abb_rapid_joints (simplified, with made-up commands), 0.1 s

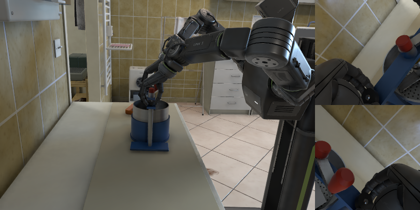R joints 132 25 -125 108 85 -54 78, 535 -59 994, 0 -1 -100, 100 9 0, 21, tips 13 24 104, 18 58 105, 3 57 105, -10 52 102, -23 54 91. L joints 130 42 -124 111 85 -53 58, 534 138 994, -2 1 -100, -97 23 2, 20, tips 14 -25 104, 18 -56 105, 3 -57 105, -10 -52 103, -23 -54 92. Torso joints 625. Base. Camera 538 997 1275, -3 -95 -32, -100 1 4
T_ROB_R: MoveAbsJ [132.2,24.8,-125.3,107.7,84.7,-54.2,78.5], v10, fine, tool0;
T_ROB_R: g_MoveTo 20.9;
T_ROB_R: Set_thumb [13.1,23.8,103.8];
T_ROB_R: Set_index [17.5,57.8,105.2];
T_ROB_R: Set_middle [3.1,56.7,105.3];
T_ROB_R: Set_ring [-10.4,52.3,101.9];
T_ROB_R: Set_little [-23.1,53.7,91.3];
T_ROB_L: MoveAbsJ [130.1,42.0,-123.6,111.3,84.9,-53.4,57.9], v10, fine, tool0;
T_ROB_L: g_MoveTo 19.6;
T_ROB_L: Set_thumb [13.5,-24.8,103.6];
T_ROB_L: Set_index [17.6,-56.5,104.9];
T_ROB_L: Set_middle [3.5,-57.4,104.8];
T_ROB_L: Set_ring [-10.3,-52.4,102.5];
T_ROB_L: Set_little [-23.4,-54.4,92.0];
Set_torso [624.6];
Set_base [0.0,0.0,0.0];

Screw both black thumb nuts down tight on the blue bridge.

T_ROB_R: MoveAbsJ [133.3,12.7,-126.8,100.7,91.7,-72.2,109.6], v500, fine, tool0;
T_ROB_R: g_MoveTo 6.1;
T_ROB_R: Set_thumb [14.4,39.3,99.0];
T_ROB_R: Set_index [17.5,46.8,102.2];
T_ROB_R: Set_middle [4.1,48.0,102.3];
T_ROB_R: Set_ring [-10.4,50.8,101.9];
T_ROB_R: Set_little [-23.1,52.2,91.4];
T_ROB_L: MoveAbsJ [119.9,48.8,-113.4,102.9,108.1,-48.8,1.0], v500, fine, tool0;
T_ROB_L: g_MoveTo 4.9;
T_ROB_L: Set_thumb [14.1,-39.6,99.0];
T_ROB_L: Set_index [17.1,-45.7,101.9];
T_ROB_L: Set_middle [4.0,-50.8,102.9];
T_ROB_L: Set_ring [-10.3,-51.6,102.5];
T_ROB_L: Set_little [-23.4,-52.9,92.0];
Set_base [-0.1,0.0,0.0];
